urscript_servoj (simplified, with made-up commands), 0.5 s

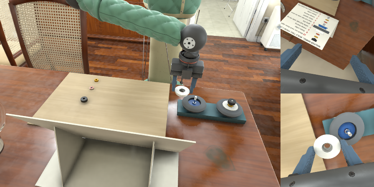R joints 83 24 -94 90 -97 83 -107, 817 6 117, 0 0 -100, 11 99 0, 58. L joints 94 31 -69 83 88 -86 53, 934 76 512, 30 -33 -90, 5 94 -33, 110. Torso joints 681. Camera 1414 -125 578, -77 -5 -64, -7 100 1
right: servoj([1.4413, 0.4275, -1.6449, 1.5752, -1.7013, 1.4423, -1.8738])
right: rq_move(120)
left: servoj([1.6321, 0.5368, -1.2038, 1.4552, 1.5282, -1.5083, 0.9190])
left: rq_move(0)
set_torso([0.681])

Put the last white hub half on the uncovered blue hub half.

right: servoj([1.4382, 0.3852, -1.6434, 1.5447, -1.7054, 1.4406, -1.8616])
right: rq_move(136)
left: servoj([1.6324, 0.5364, -1.2038, 1.4561, 1.5278, -1.5082, 0.9200])
